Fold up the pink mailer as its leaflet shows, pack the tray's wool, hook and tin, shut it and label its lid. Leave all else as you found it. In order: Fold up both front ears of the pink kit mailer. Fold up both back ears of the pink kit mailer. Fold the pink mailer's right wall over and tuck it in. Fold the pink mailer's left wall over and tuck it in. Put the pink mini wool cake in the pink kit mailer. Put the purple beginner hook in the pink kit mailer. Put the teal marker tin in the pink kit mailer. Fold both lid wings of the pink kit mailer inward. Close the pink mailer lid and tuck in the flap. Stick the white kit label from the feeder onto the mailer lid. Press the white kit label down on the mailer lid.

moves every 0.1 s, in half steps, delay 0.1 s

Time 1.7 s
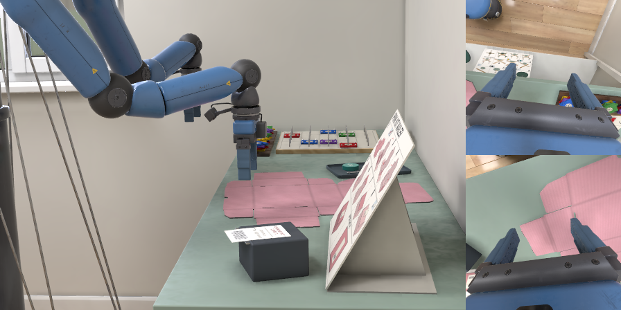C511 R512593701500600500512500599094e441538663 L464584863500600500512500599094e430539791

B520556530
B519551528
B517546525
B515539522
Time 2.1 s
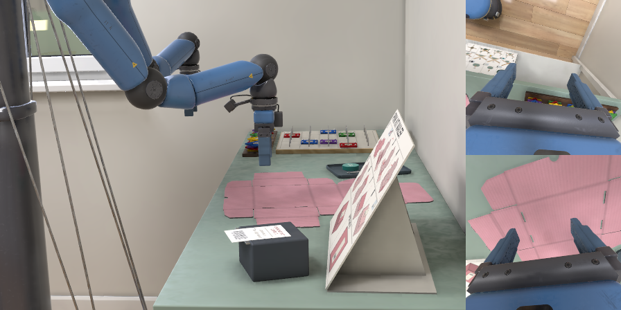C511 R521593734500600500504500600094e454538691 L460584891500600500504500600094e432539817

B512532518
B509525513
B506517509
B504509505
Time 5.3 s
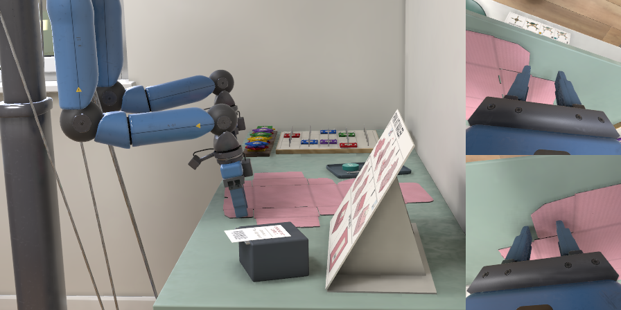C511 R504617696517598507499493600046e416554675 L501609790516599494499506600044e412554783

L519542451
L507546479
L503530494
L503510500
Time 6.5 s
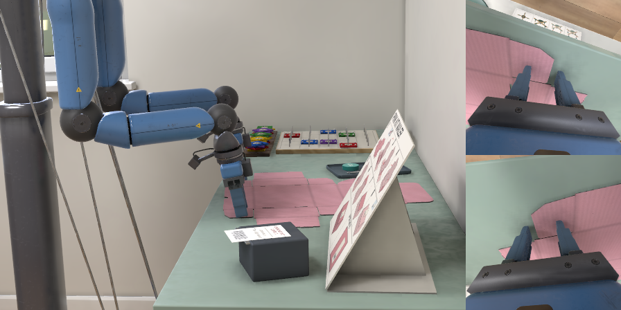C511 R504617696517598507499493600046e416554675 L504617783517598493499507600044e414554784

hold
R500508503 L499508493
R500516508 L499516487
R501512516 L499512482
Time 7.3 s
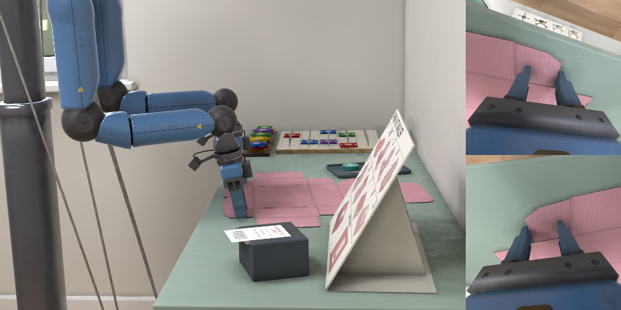C511 R504619698517598505500495600047e417554675 L503619780518598495499505600046e414554784

R503492511506500500500 L502494487494500500500
R501480513510500499500 L502482487490500501500
R501470516516498499500 L500470486484500501507
R500462523520498500500 L499462479480500500500
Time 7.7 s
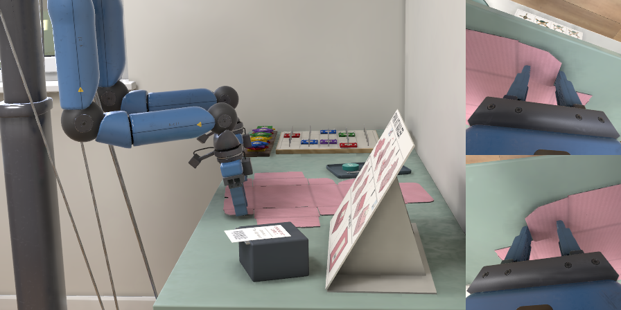C511 R504615699517598508499492600048e416554675 L504615780517598492499509600047e414554784

R501454530523500500500 L499458470476500498500
R501454541525500500500 L501456460475500500500
R501458552527500499495 L499458450473500501500
R500468564527500499500 L500468436473500501500
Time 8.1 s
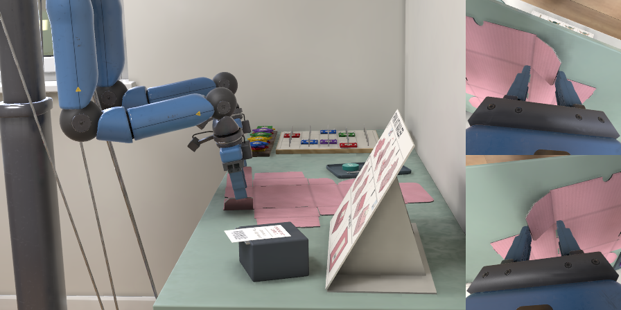C511 R504604705518596521499478598047e416554675 L504604774518596479499522598046e414554784

R500480572525500500500 L500482428476500501504
R500504578521500502494 L500504422479500501500
R500528575516500502500 L500528425484502501504
R500554558510500502494 L500556442489502503504
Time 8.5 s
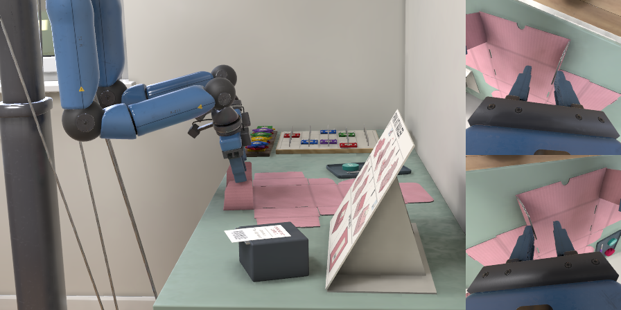C511 R504600720518592534499465594036e418554676 L504600759519592467500534594039e414554784

R499572537506500503500 L501576460491500503504
R504556527506500500494 L503560475494500500504
R500544517 L499544484499500499504
R496526507501500499494 L496524493500500500504
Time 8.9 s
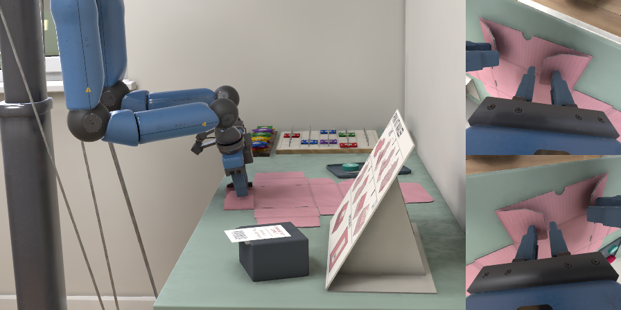C511 R504614726517591537500463593025e419554676 L504614752517591463500538593027e414554784

L497508497500500500504
R500500500500500500495 L500500500500500500504
L500500500500500500490
L500500500500500500495
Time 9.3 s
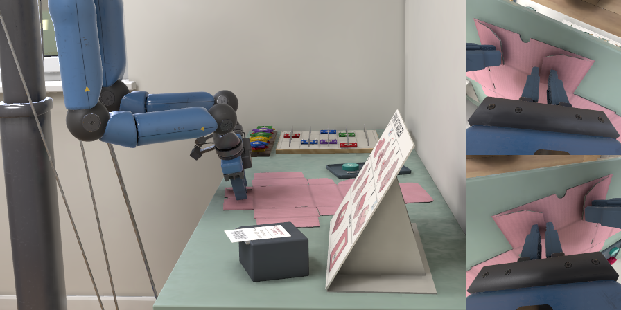C511 R504615727517591537500463593014e419554676 L504615752517591463500537593011e414554784

hold
L500500500
hold
hold
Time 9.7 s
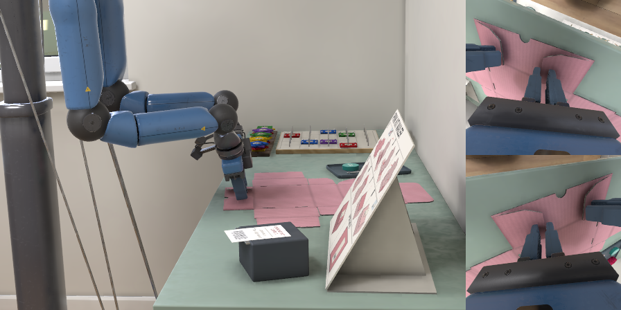C511 R504615727517591537500463593014e419554676 L504615752517591463500537593014e414554784

hold
R500474494500500500506 L500474506500500500506
R500446483499500499525 L501446516501500499525
R501426466492500500500 L501426533508500500500
R506422452484500501529 L506422547516500502509
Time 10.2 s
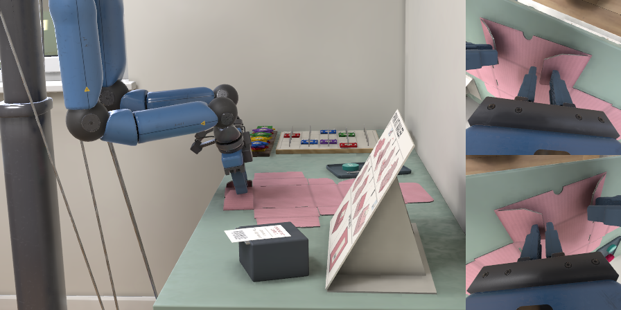C511 R504607724518592536500464593019e418554676 L504607755518592464500536593039e414554784

R542438446483500500500 L542438554518500502500
R580464445482500501500 L581464555517500500500
R607490449482500501500 L607490553517500500500
R618508455486500500500 L617508549514500500500
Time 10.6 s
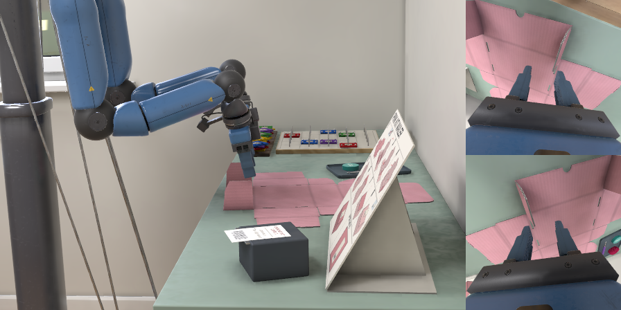C511 R515595712517596523500476597043e432553679 L515595766518595476500524597043e430553783

R617518457489500500500 L615520544514500500500
R611524457487500498500 L611526543513500499500
R607532458487500498500 L607532541513500499500
R604540461487500498500 L604538541513498499500
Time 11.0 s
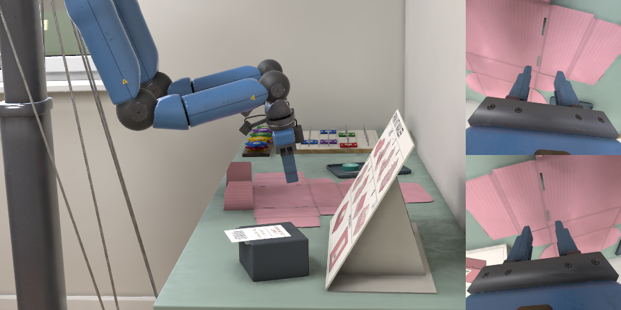C511 R541600703517597514500486599043e455547681 L541600776517597485500515599043e454547784

R592548466489500500500 L591548537510500499500
R578554474492500500500 L577554528507500499500
R548556487 L546556513506500497500
R518554499497500497500 L516554502
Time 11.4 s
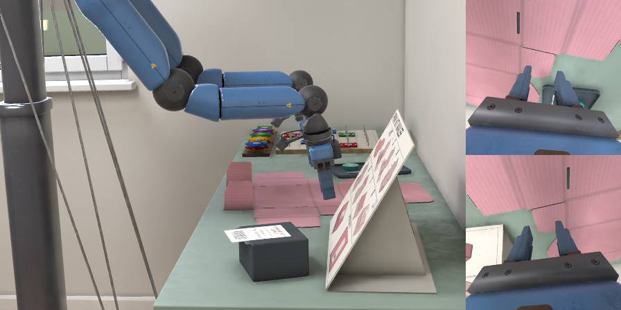C511 R560611696516598507499493600043e473536682 L559611783517598492500508600043e472536785

R500534503 L499536496501500499500
R494510503
hold
hold
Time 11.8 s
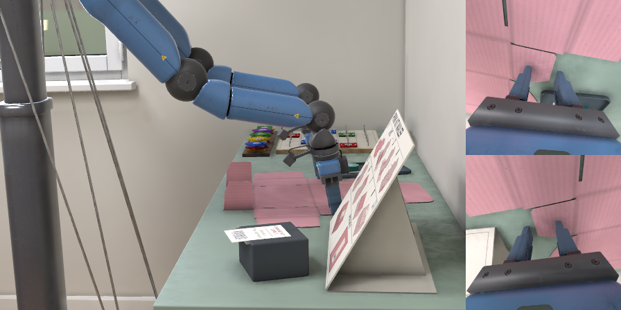C511 R560617696517598507499493600043e475534683 L560617783517598493500507600043e474535785

hold
L500502500
R500500500 L499502499
R500500500 L499502499
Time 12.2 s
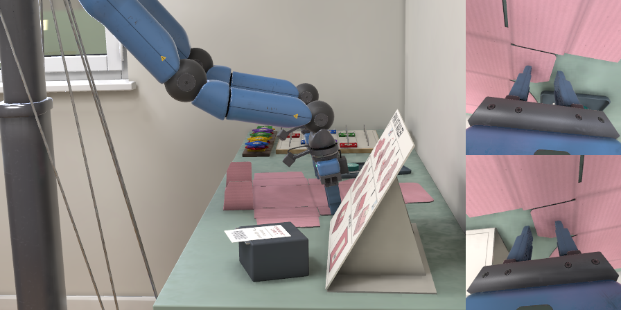C511 R560617696517598507499493600043e475535683 L560617783517598493500507600043e474535785

hold
hold
R501508504 L500506497
R500514508 L500510494500498500500
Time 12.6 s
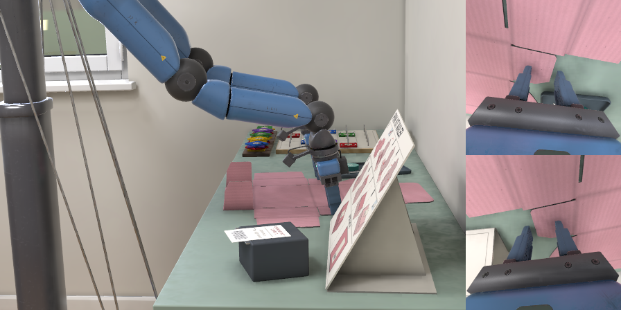C511 R561618696517598507499493600043e476534683 L560618783517598493500507600043e474534785

R500510517 L499508487
R500506523 L499506479
R500506520 L500506480
L502504487
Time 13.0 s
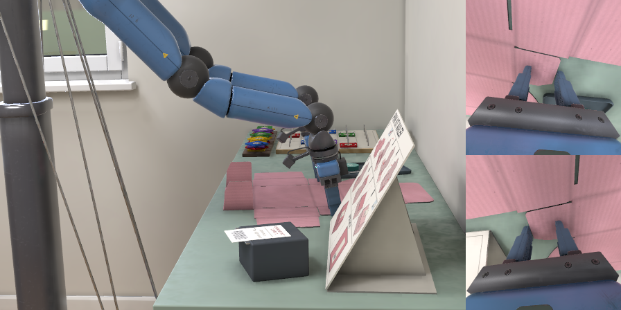C511 R560619698518598505499495600044e477533684 L560619781518598495499506600045e474534784

R501500513 L502500487
R500494514506500500500 L502494487
R500482514508500500500 L500482486492500500500
R500470517514500500500 L497470483484500501500
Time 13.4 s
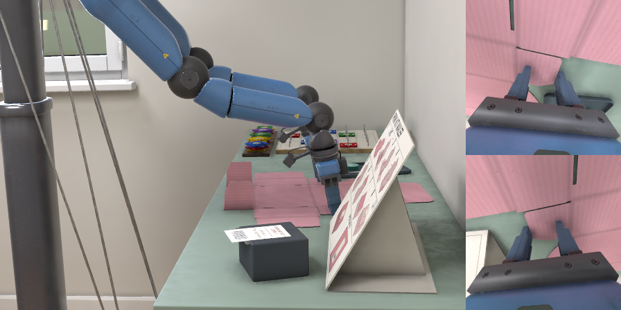C511 R561618699517598506499494600045e475534684 L560618781517598495499505600046e473535784

R498460524520500500500 L498460477480500500500
R497456531524500499500 L499456470477500500497
R498456541525500500500 L499456459475502500500
R498460552525500500500 L499460448475502500500
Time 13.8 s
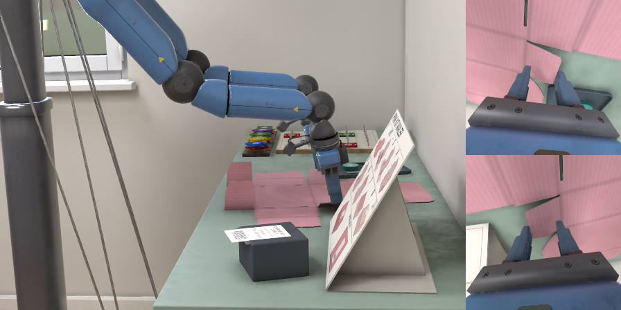C511 R561608701518597517499483599045e473536682 L560608778518597484499517599045e471536785

R499468565524500502500 L500470436476500501500
R497482572523500503494 L500482428476500501494
R497506578518500502500 L500506422479500501500
R497530575514500500494 L501528426486500503494
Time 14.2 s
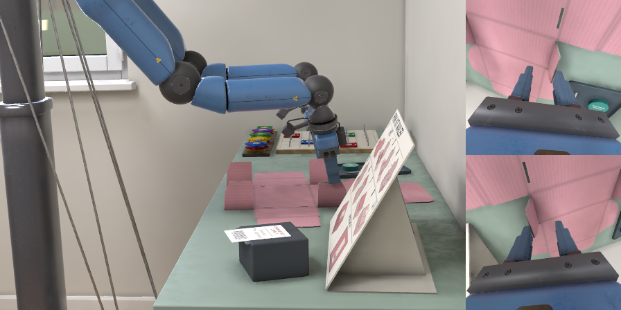C511 R561599714518594530500469595042e473536685 L560599765518593470499531595038e471537783

R498556558510500502494 L500554442490500501500
R499574537508500503494 L499570462493500501494
R504558527506500500494 L505560473
R498544516503500500494 L502546484497500500494
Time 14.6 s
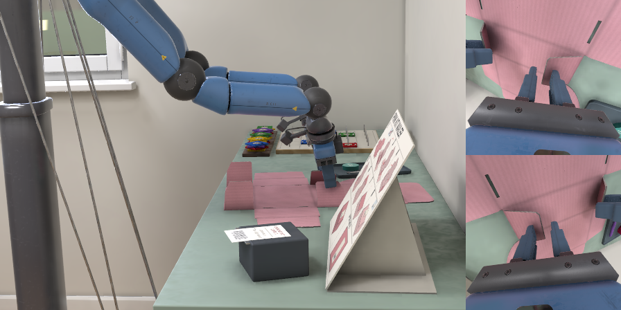C511 R561610725517592537500463593026e476533688 L560610754517592464499537593025e473535780

R496524507501500499494 L497522491
R497506503500500500494 L496504499500500500495
R499500501500500500494 L497500500
R500500500
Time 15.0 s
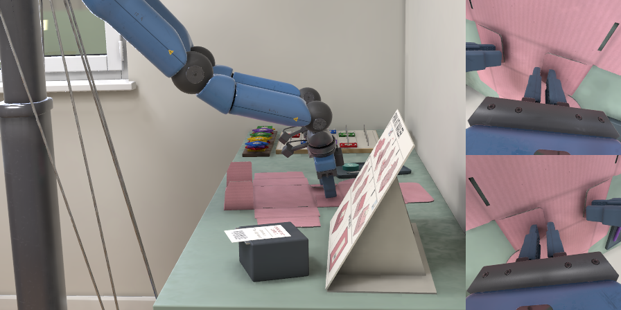C511 R560615727517591537500463593014e478531689 L560615753517591463499537593014e475533780

hold
hold
hold
R500472494500498500506 L500472508501500499506
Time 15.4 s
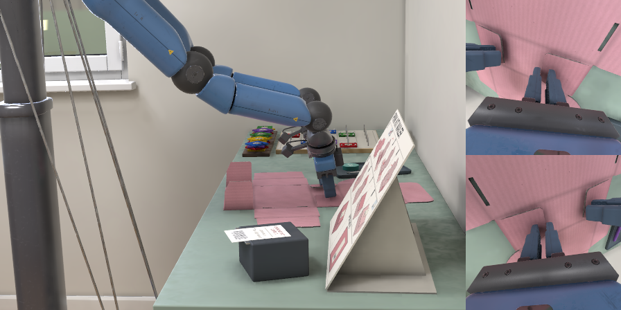C511 R560615727517591537500462593014e478531689 L560615752517591463499537593014e475533780

R500444486497498500525 L498442518501500499525
R498426469492500500500 L498424535507500499500
R495420449484500498516 L495422544513504499535
R479438423480500500500 L483440520513524493500
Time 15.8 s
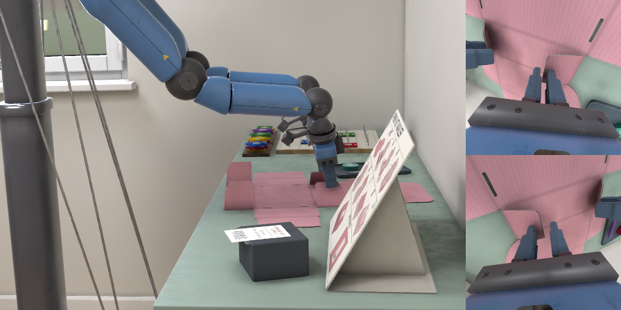C511 R560603722517593533499466594038e472536686 L560602758518593467500534594019e470538781

R459464403479500501494 L469466488512546486530
R447490393480500500500 L460490464506560483500
R441506390482500501500 L456502451503564483508
R440520392483500503494 L454510450502566482500
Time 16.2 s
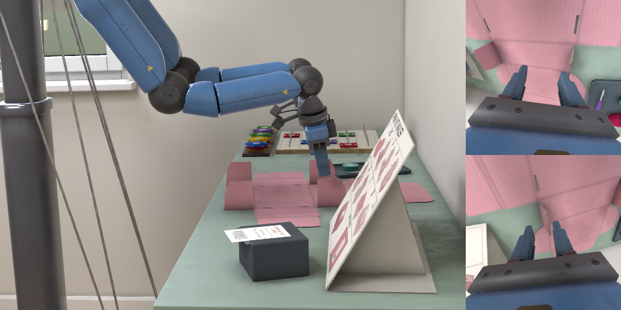C511 R551596701518597519499481598033e460544680 L553596755516593467536526590062e463542780

R442528394483500500500 L454514450500566480507
R442536397483500500494 L456520451500566483500
R444542401483500500500 L457526450500566483506
R451548411486500500494 L457532450500566483500
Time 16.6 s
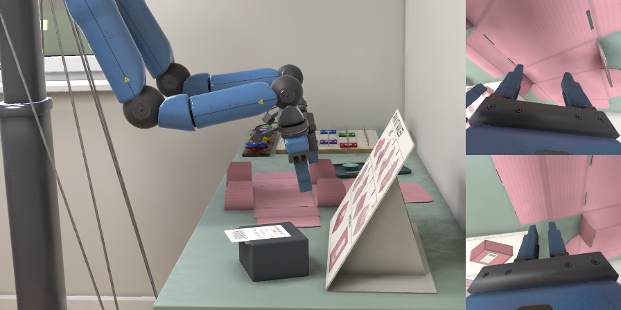C511 R539603678518598507499493600021e447550675 L543600744511591461578517560076e457545778

R460552430489502500500 L456536448500566480507
R475554460493502501495 L456540451500564480500
R490550487496500501500 L460544455500558483500
R497532500497500500497 L474546467499540490500
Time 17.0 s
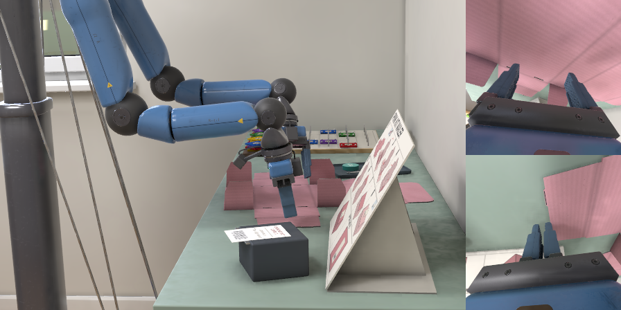C511 R531614666517598501499499600009e442551673 L533608732503591458599504516083e454546775

L488546481499520496500
R501500501500500500497 L497542491501508499500
L499536493
L499522496
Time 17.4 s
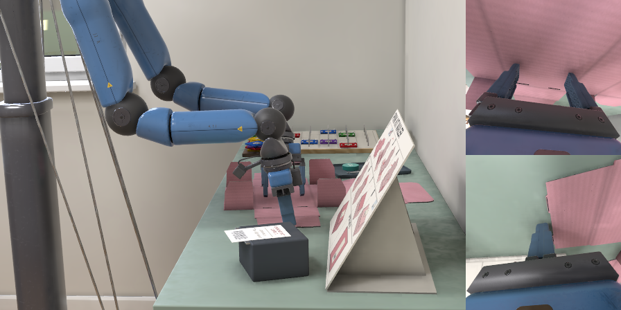C511 R531617666517598500499500600000e442551674 L531617728500591458600500501082e456545773

hold
hold
hold
hold
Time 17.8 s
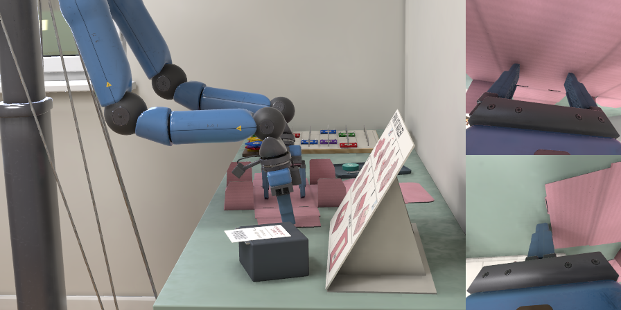C511 R531617666518598500499500600000e442551674 L531618728500591458600500501082e456545773

hold
R504500499
hold
hold
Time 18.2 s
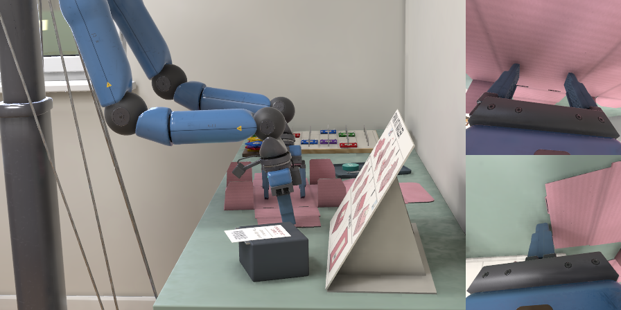C511 R531616666518598500499500600000e442551674 L531618728500591458600500501082e457545773

hold
R506516500
R506526503
R504518513
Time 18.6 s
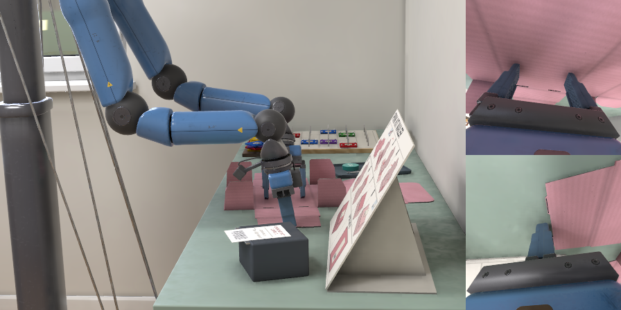C511 R531619666517598500499500600000e443551674 L531618728500591458600500501082e457545773

R502508523
R502508523
R503508517
R503504514506500500500
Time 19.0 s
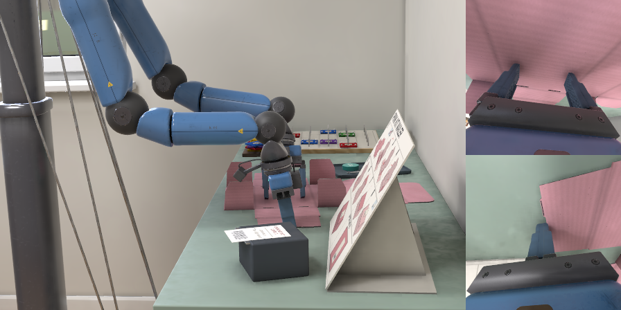C511 R531619668518598498499502600000e443551674 L531618728500591459600500501082e457545773

R503498514510500502500
R503486517523498500500
R504474518537498501500
R504468521544500502500
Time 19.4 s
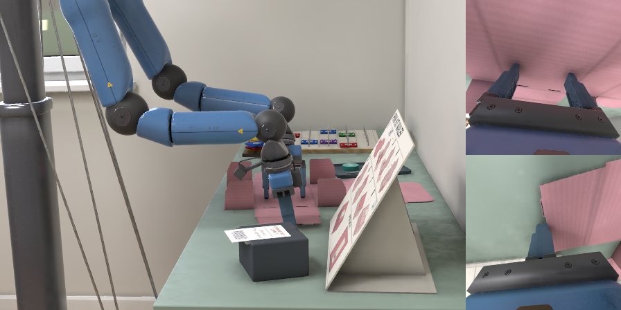C511 R531616669517598512499488599000e443551673 L531617729500591459600500501083e457545773

R504464527545500501500
R502466540541500499500
R502470548531500501500
R502478559507500502500
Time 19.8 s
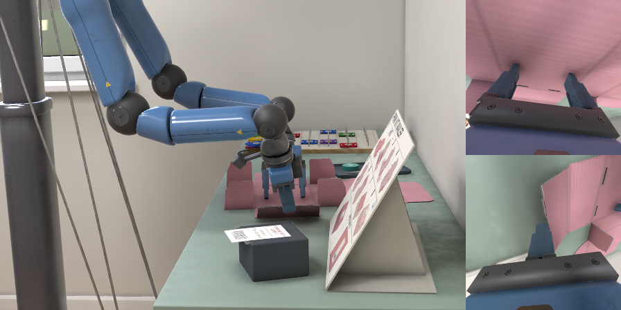C511 R531608675517591538499462592000e444550670 L531618729500591459600500501083e457545773

R502478557483500500500
R502466554469500499500
R502454548465500501500
R502452551470500501500
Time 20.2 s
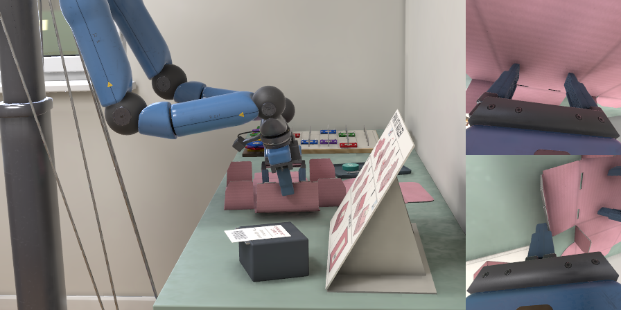C511 R531600686517597519499481598000e442551676 L531618729500591458600500501083e457545773

R502458557475498500500
R503466564477498500500
R503472567482500501500
R502482562490500501500
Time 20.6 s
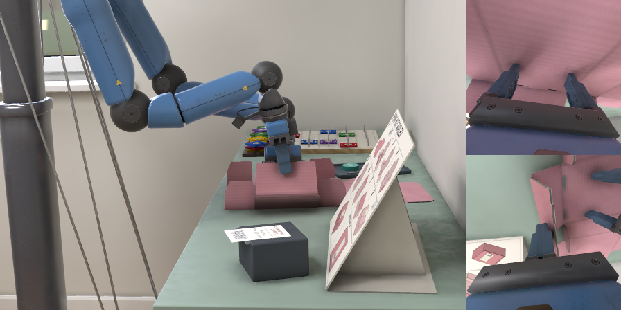C511 R531592700517598502499499600000e445550682 L531618729500591458600500501083e457545773

R502492554
R502500531
hold
hold
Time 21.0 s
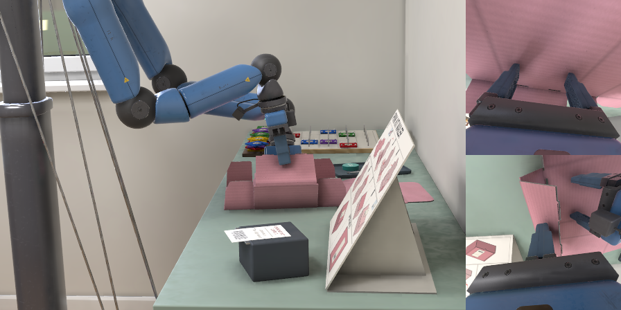C511 R531590707517598500499500600000e447549684 L531618729500591458600500501083e457545773

hold
R503484480517500500500
R506466463534500501510
R529462469530500499508
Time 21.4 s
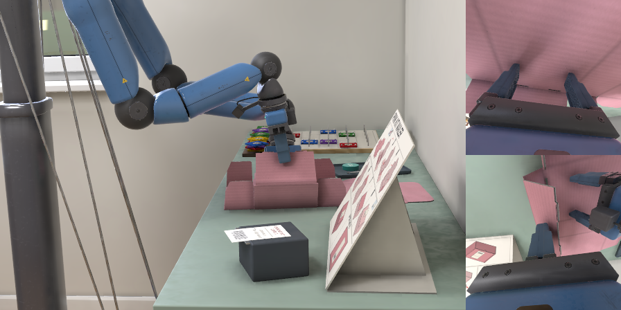C511 R531586703517598513499487599000e446550681 L531618729500591458600500501083e457545773

R554472490513500496520
R582506513493502496500
R600540531480502494521
R605554537476500493500
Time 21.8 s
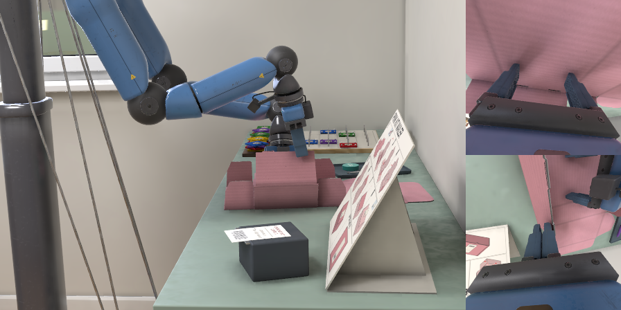C511 R547587705520597511499489599017e458545683 L531618729500591458600500501083e457545773

R597558531479500493515
R568558518486502494500
R535554508
R516534502499500499500
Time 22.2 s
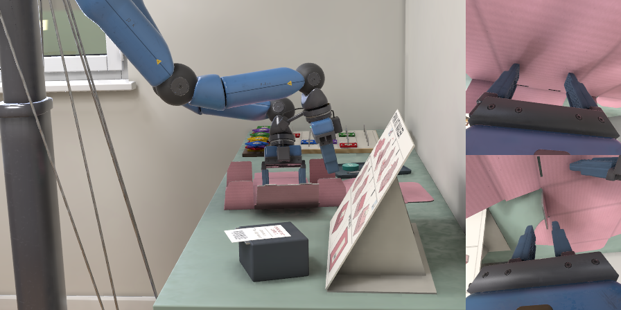C511 R561599710524597501499499600032e471537689 L531618729500591458600500501083e456545773

hold
hold
R501504499
hold
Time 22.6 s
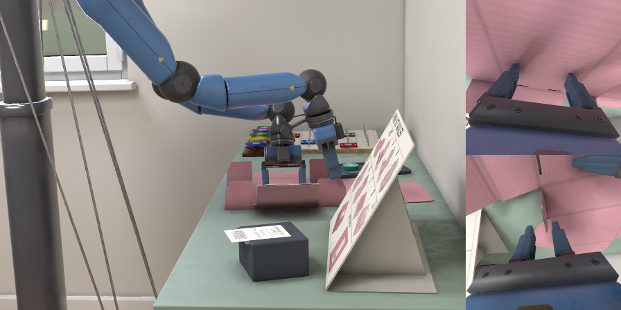C511 R562600710524597501499500600032e471536689 L531618729500591458600500501083e457545773

hold
hold
R503504497
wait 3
R508526500500500500494
R516548502
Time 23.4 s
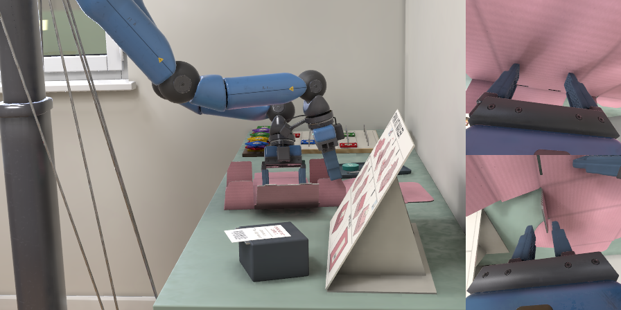C511 R562601710524597501499500600032e472536690 L531618729500591458600500501083e457545773

R515550504
R513542504
R508524503
R503508500500500500494
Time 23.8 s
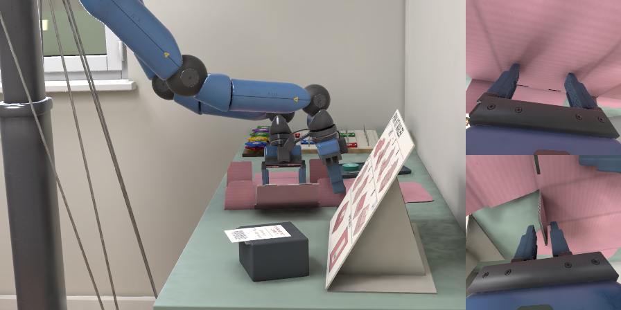C511 R564611711524597500499500600026e476532691 L531618729500591458600500501083e457545773

hold
R503502500500500500494
hold
R504502499500500500495
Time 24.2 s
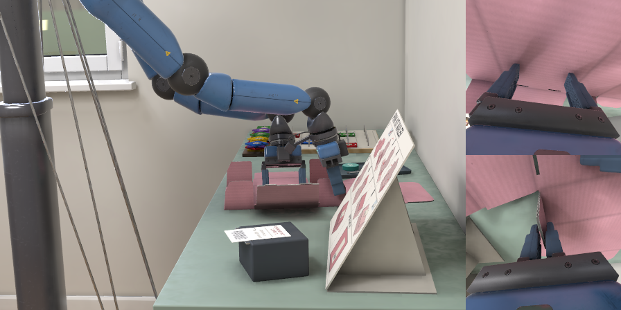C511 R564611711524597500499500600014e476532691 L531618729500591458600500501083e457545773

hold
R503502497500500500497
hold
R500500497
